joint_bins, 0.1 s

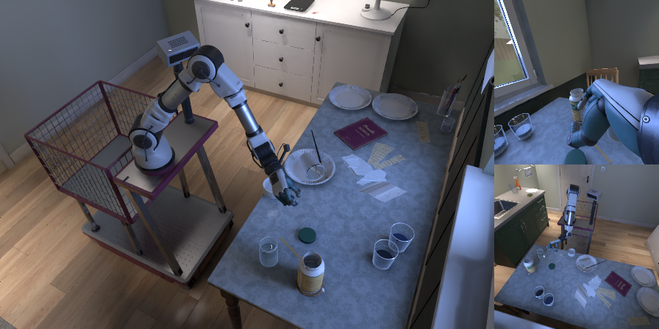R joints -24 37 -13 118 63 -48 30, 936 -90 941, 76 0 -65, 23 -94 26, 16, tips 17 24 107, 17 67 108, 6 43 74, -10 40 66. Camera 1238 -916 2028, -37 60 -71, 88 48 -6

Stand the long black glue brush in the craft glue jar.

126 125 129 133 115 127 128 38 129 131 128 128 128 128 128 128 128 128 128 128
